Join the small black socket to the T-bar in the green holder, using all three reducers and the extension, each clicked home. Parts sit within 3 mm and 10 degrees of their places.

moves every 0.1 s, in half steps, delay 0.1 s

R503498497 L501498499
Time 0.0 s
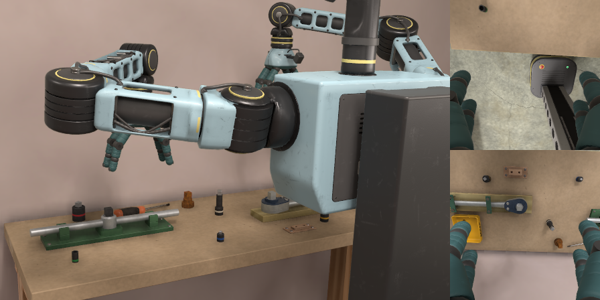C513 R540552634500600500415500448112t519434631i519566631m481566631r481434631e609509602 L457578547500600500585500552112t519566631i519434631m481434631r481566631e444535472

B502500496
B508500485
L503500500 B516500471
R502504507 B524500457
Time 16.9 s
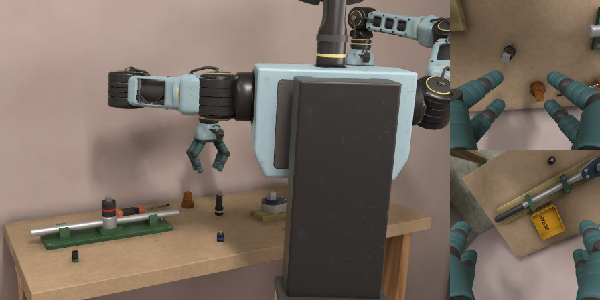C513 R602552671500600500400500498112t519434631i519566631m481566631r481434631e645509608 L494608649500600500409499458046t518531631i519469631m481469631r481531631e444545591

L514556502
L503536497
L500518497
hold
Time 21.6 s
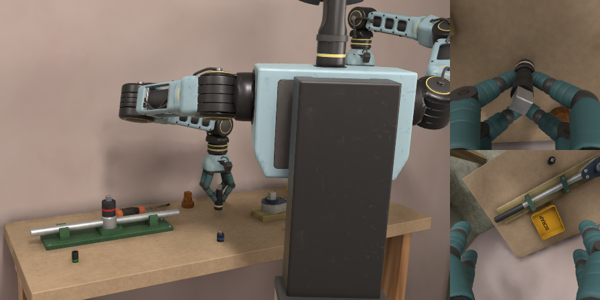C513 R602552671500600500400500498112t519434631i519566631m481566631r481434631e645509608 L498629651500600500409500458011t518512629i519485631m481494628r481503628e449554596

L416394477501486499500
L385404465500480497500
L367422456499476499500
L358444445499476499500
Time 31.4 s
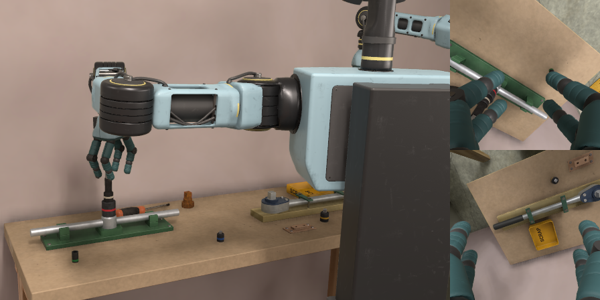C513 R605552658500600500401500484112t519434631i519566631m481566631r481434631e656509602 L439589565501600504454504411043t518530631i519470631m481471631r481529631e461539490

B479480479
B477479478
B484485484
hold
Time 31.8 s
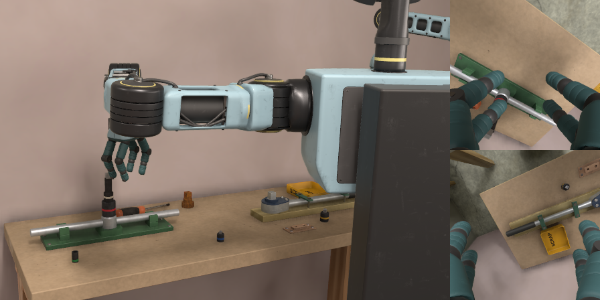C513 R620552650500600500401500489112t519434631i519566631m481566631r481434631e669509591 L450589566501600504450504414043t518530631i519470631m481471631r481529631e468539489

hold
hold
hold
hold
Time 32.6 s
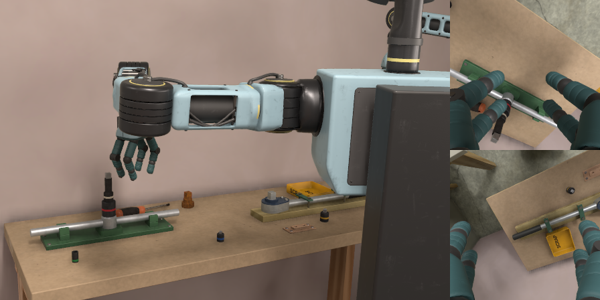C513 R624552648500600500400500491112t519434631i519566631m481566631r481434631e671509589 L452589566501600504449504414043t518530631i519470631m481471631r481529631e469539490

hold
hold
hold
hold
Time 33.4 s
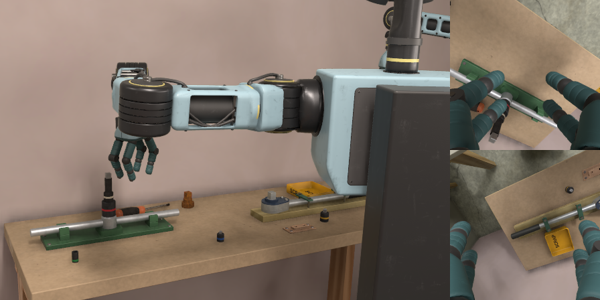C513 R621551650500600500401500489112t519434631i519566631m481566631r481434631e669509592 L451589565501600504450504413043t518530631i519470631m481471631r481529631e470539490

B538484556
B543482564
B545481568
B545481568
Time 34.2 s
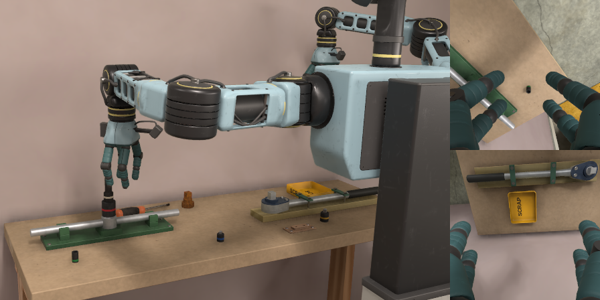C513 R577552690500600500411500455112t519434631i519566631m481566631r481434631e643509651 L447589551500600504483504401043t518530631i519470631m481471631r481529631e492539485

R505496491 B506497510
hold
hold
hold
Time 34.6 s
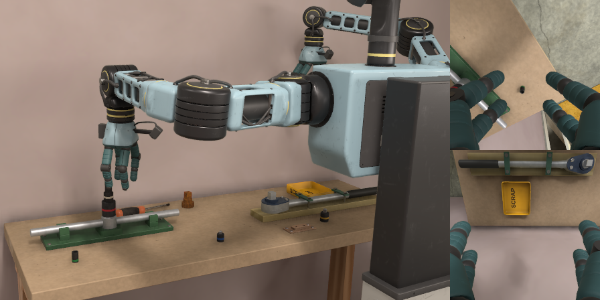C513 R571552692500600500413500451112t519434631i519566631m481566631r481434631e638509657 L447589548499600504488504401043t518530631i519470631m481471631r481529631e495539484

hold
hold
hold
hold
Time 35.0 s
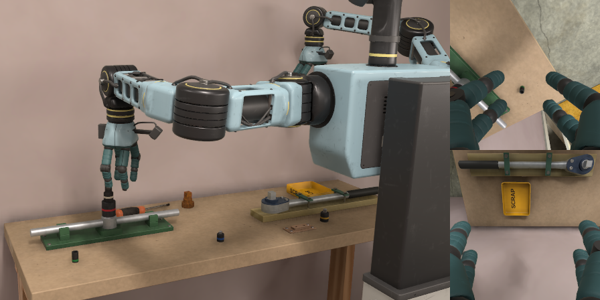C513 R570552692500600500413500451112t519434631i519566631m481566631r481434631e638509657 L447589548499600504488504401043t518530631i519470631m481471631r481529631e494539485

hold
B500498494
B501492479
B501485463
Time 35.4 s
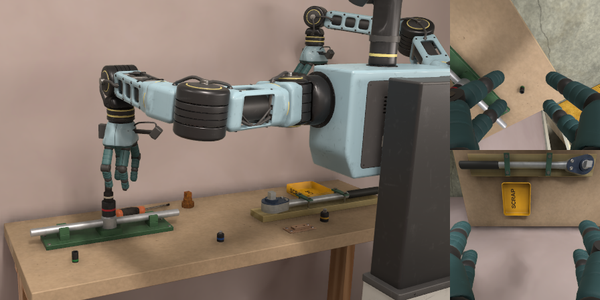C513 R571552692500600500413500452112t519434631i519566631m481566631r481434631e639509657 L447589548499600504487504401043t518530631i519470631m481471631r481529631e494539485

B501481456
B501484461
B501491477
R493496490
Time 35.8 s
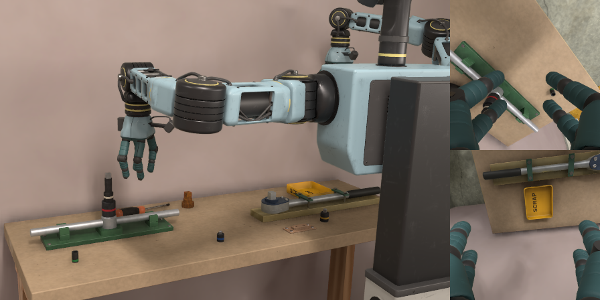C513 R595552699500600500407500462112t519434631i519566631m481566631r481434631e657509655 L455589571500600504476504403043t518530631i519470631m481471631r481529631e493539502

hold
hold
hold
hold
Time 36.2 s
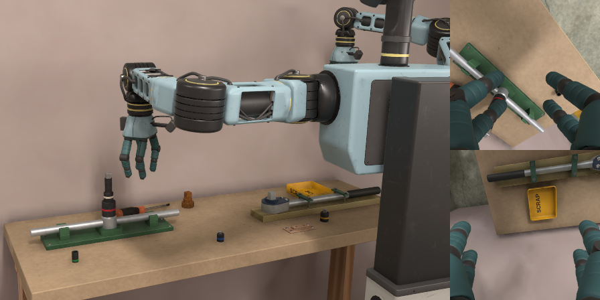C513 R595552698500600500407500463112t519434631i519566631m481566631r481434631e658509655 L454590571500600504475504403043t518530631i519470631m481471631r481529631e493539503

hold
hold
hold
hold
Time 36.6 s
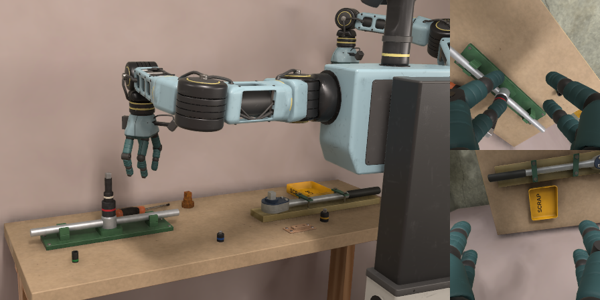C513 R597552699500600500407500463112t519434631i519566631m481566631r481434631e658509655 L455589572500600504475504403043t518530631i519470631m481471631r481529631e493539503

hold
hold
hold
L511502518500504500500
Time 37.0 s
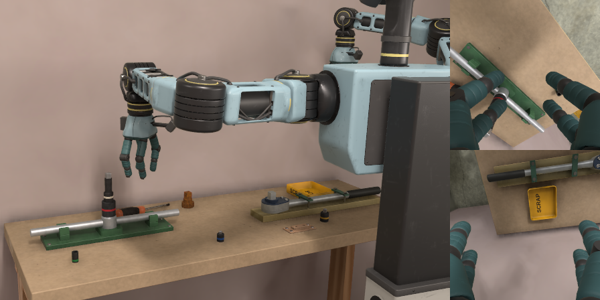C513 R596552698500600500407500463112t519434631i519566631m481566631r481434631e658509655 L454589572500600504475504403043t518530631i519470631m481471631r481529631e493539503

L519508542500506500500
L533516576500512500500
L547522606499518501500
L565526628499522501500
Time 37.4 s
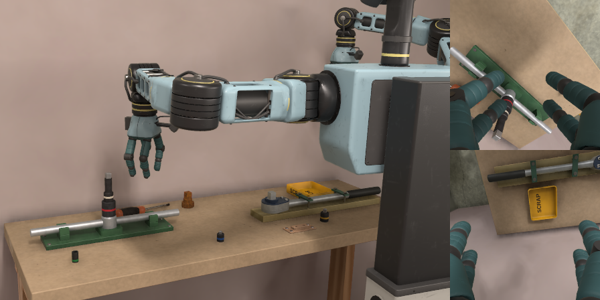C513 R596552698500600500407500463112t519434631i519566631m481566631r481434631e658509655 L457591578500600504471504404043t518530631i519470631m481471631r481529631e490539507

L578528640500522500500
L594528640500522500500
L605526637500522500500
L616524631500522500500
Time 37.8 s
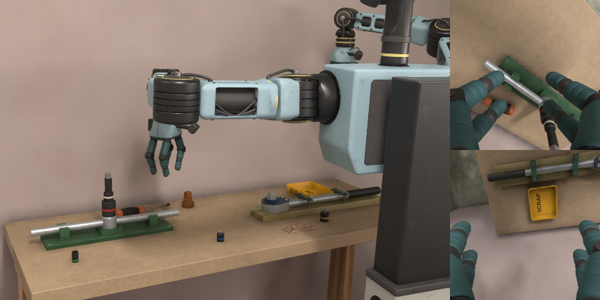C513 R596552699500600500407500463112t519434631i519566631m481566631r481434631e658509655 L468596601500600502460502409043t518530631i519470631m481471631r481529631e479540523

L624524625501520499500
L632522616501520499500e485518641
L642522606501518499500e497514642
L650522594501518501500e510512643
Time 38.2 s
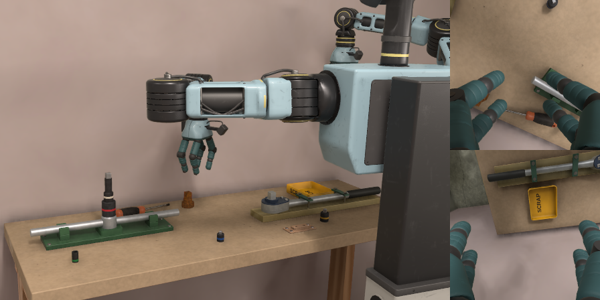C513 R596552699500600500407500463112t519434631i519566631m481566631r481434631e658509655 L488600623501600501449502414043t518530631i519470631m481471631r481529631e473544546

L656522581501520501500
L663522568500520500500
L665522557501520499500
L669524547501520499500
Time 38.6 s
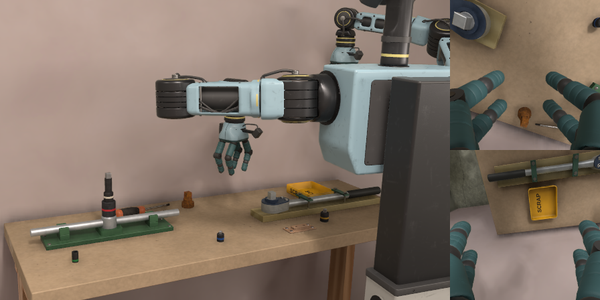C513 R596552699500600500407500463112t519434631i519566631m481566631r481434631e658509655 L513604638500600501439501421043t518530631i519470631m481471631r481529631e476546570

L673526537501520499500e570520622
L674528524500522500500e584520618
L675530511500524500500e589518607
L671534497500526500500
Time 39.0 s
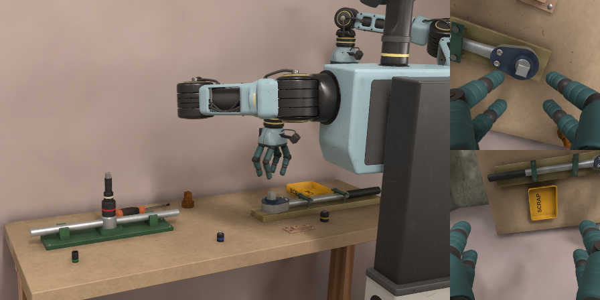C513 R596552699500600500407500463112t519434631i519566631m481566631r481434631e658509655 L542609645500600500430500428043t518530631i519470631m481471631r481529631e487550592

L662542486500528500500
L628558485501522499500
L589574486501514499500
L548574492
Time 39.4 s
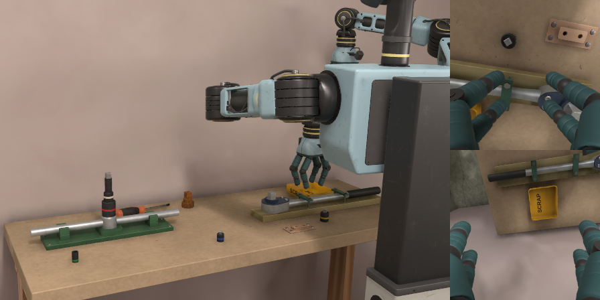C513 R597552699500600500407500463112t519434631i519566631m481566631r481434631e658509655 L569616645499600499420499440043t518530631i519470631m481471631r481529631e504554607

L518562495
L503540497501502499500
hold
hold
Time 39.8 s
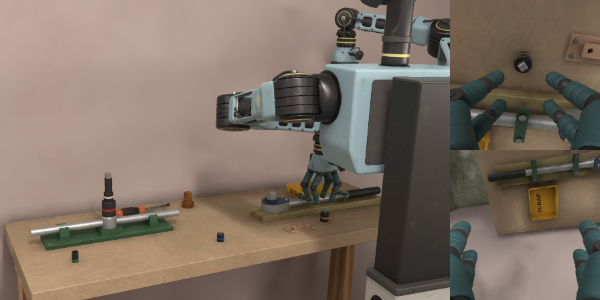C513 R597552699500600500407500463112t519434631i519566631m481566631r481434631e658509655 L575627644499600500419499442043t518530631i519470631m481471631r481529631e509560608

hold
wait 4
L497500497
hold
hold
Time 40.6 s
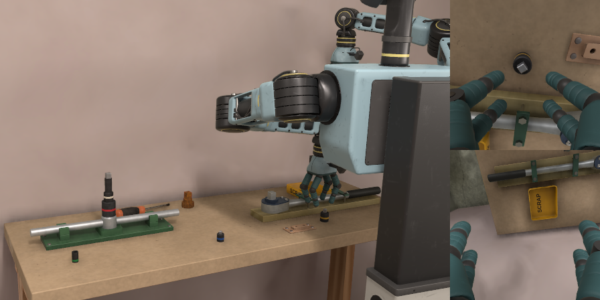C513 R597552699500600500407500463112t519434631i519566631m481566631r481434631e658509655 L575628644500600500418500442043t518530631i519470631m481471631r481529631e509561608

hold
L503512497t501496500i500504500m500503500r500497500
L508526497t501492498i500513497m500512497r500488497
L508538497t500497500i500503500m500503500r500497500
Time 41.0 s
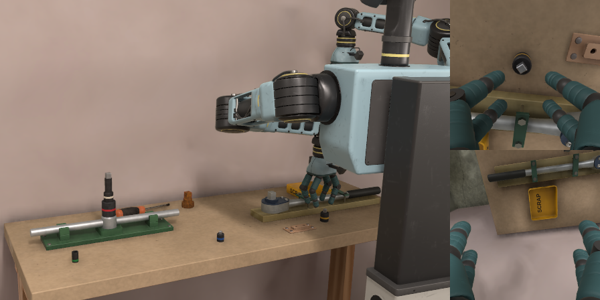C513 R596552699500600500407500463112t519434631i519566631m481566631r481434631e658509655 L575629644500600500418500442040t518528631i519472631m481472631r481528631e509561608

L506542497t500491498i500515496m500515496r500485496
L503540497t500502501i500496501m500496501r500503501
L501534496m500496501e508512500
L500522497e504502501
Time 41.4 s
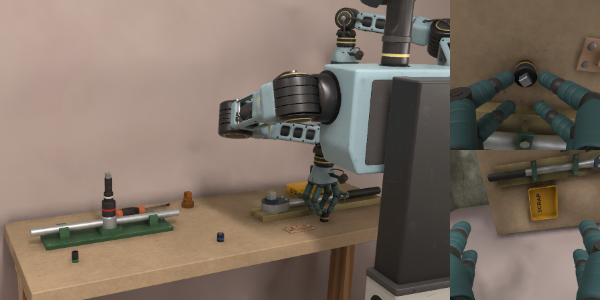C513 R597552699500600500407500463112t519434631i519566631m481566631r481434631e658509655 L576636644500600500418500442026t519523630i519480630m481480629r481520629e511564608

Lm500496501r500504501e501498501
hold
hold
hold
L497500497t500489500i500512500m500512500r500489500
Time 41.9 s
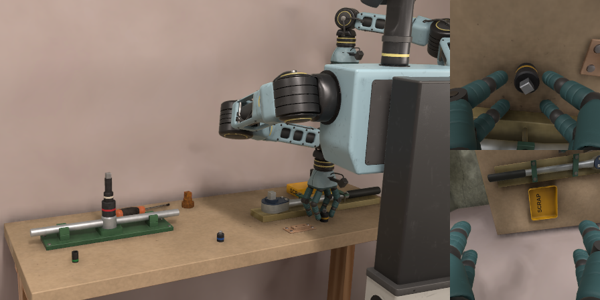C513 R597552699500600500407500463112t519434631i519566631m481566631r481434631e658509655 L576638644500600500418500442036t519526631i519474631m481474631r481525631e511564608

L496498496501498499500
Lt500498500i500503500m500503500r500497500
Lt500495497i500510496m500509496r500491496
Lt500488495i500520491m500517492r500483492
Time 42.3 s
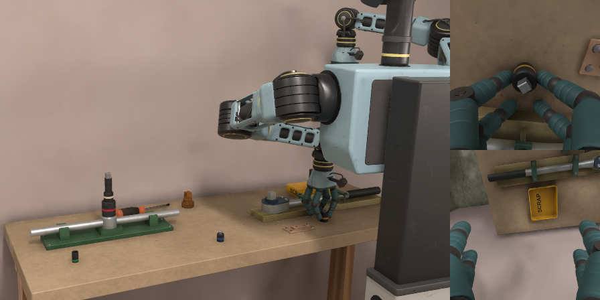C513 R597552699500600500407500463112t519434631i519566631m481566631r481434631e658509655 L576638644500600500419500442023t519520631i519480632m481483631r481518631e511564608

Lt500483493i500526488m500523489r500476489
Lt500485494i500524489r500483492
Lt500483494i500526488m500513494r500487494
hold
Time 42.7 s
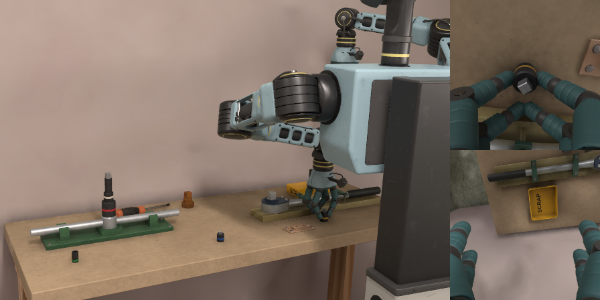C513 R597552699500600500407500463112t519434631i519566631m481566631r481434631e658509655 L576638644500600500419501442019t519517630i519482630m481494626r481506626e511565608

hold
Lt500483493
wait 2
L500478497
L496454496
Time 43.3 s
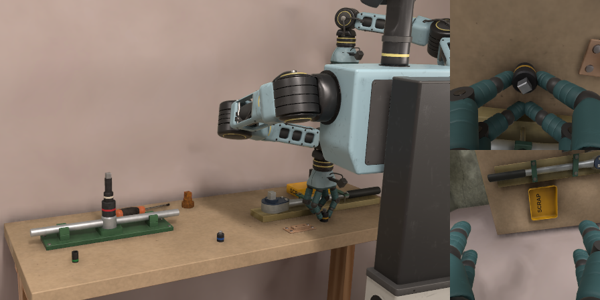C513 R597552699500600500407500463112t519434631i519566631m481566631r481434631e658509655 L576638644500600500419501442018t519517630i519482630m481495627r481506626e511564608

L476426491500496500500
L448408482500492500500
L408410470500484500500
L374420460500478500500
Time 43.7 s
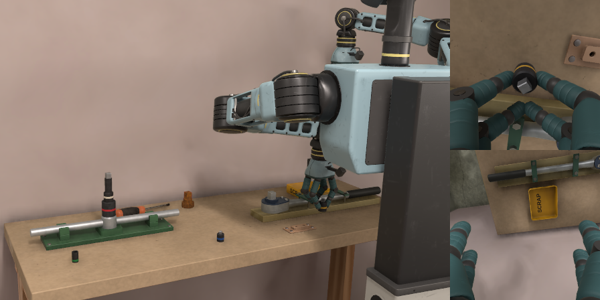C513 R597552699500600500407500463112t519434631i519566631m481566631r481434631e658509655 L573628643500600501420501440018t519517630i519482630m481495627r481506626e506560606

L352432454499474501500
L342440450497472500500e395458384
L339448447497472500500e407454374
L338454449499472501500
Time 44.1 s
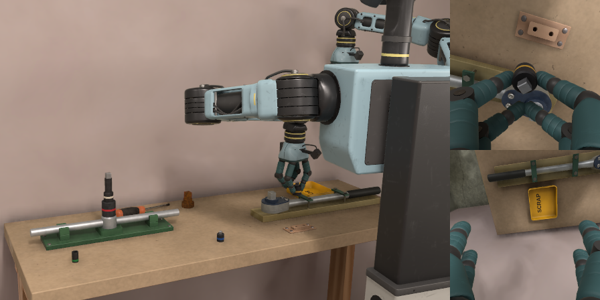C513 R596552699500600500407500463112t519434631i519566631m481566631r481434631e658509655 L550616636501600501429501430018t519517630i519482630m481495627r481506626e487553591

L336462447499470501500
L336468447499470501500
L335474446499470501500
L332474446499470501500
